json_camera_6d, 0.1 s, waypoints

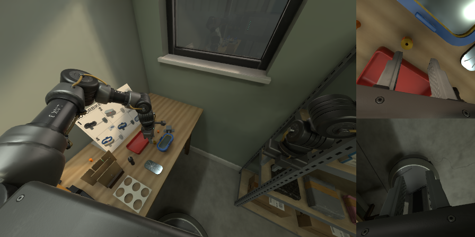R 371 191 490, 1 70 72, 83 40 -39, 31. L -167 130 770, 0 71 71, -4 71 -71, 39. Base. Camera 725, 0 -70 -71
{"right": {"position": [0.371, 0.191, 0.490], "rotation": [0.558, -0.596, 0.578, 0.830, 0.396, -0.393], "gripper": 0.031}, "left": {"position": [-0.167, 0.130, 0.770], "rotation": [0.999, 0.028, -0.023, -0.036, 0.707, -0.706], "gripper": 0.039}, "base": [0.000, 0.000, 0.000]}

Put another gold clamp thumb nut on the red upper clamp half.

{"right": {"position": [0.370, 0.192, 0.490], "rotation": [0.562, -0.591, 0.578, 0.827, 0.401, -0.395], "gripper": 0.031}, "left": {"position": [-0.163, 0.143, 0.805], "rotation": [0.953, 0.216, -0.214, -0.304, 0.683, -0.664], "gripper": 0.039}, "base": [0.000, 0.000, 0.000]}
